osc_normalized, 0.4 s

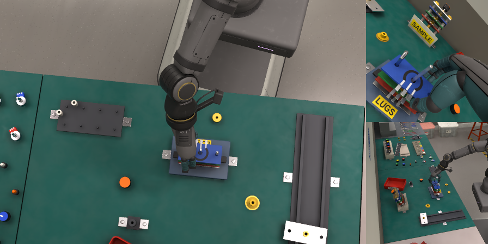R 511 4 83, -1 10 -100, 98 22 1, 42, tips 13 11 104, 18 67 105, 4 66 105. Base. Camera 703 50 1344, -20 -6 -98, -27 96 -1

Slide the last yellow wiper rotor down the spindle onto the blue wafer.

[-0.002, 0.001, 0.105, 0.000, 0.000, 0.000, -0.46, 0.000, -0.046, 0.000, 0.000, 0.053, 0.000, 0.000, 0.045, 0.000, 0.000, 0.000, 0.000]
